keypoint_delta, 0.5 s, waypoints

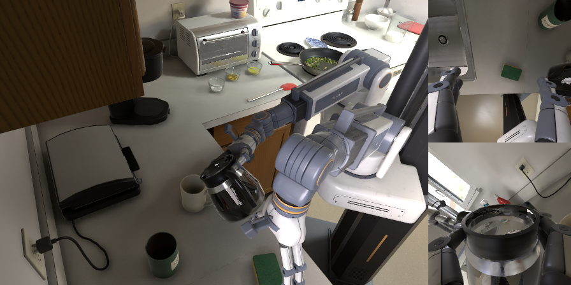R 31 616 554, -55 1 -83, -58 71 39, 95, tips 0 -53 146, 12 56 147, -12 62 147. L 122 562 295, -6 100 -7, -38 4 92, 126, tips 0 75 145, 12 -74 147, -12 -74 147. Camera 825, 1 68 74, 100 -2 0

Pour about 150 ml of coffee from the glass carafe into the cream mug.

R481516511478495515523502485t500529497i500473499m500474502 L500500501501500499500498499
